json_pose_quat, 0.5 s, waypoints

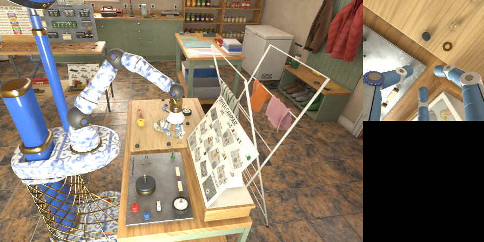R 526 -55 120, 0 0 -100, 100 8 0, 40, tips 0 -28 146, 24 14 147, -24 14 146. Base. Camera 370 -982 837, 16 81 -56, 98 -17 4
{"arm": {"position": [0.526, -0.055, 0.120], "rotation": [0.000, -0.680, -0.733, 0.003], "gripper": 0.040, "thumb": [0.000, -0.028, 0.146], "index": [0.024, 0.014, 0.147], "middle": [-0.024, 0.014, 0.146]}, "base": [0.000, 0.000, 0.000]}

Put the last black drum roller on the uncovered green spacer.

{"arm": {"position": [0.651, 0.092, 0.095], "rotation": [0.002, -0.623, -0.782, -0.001], "gripper": 0.039}}
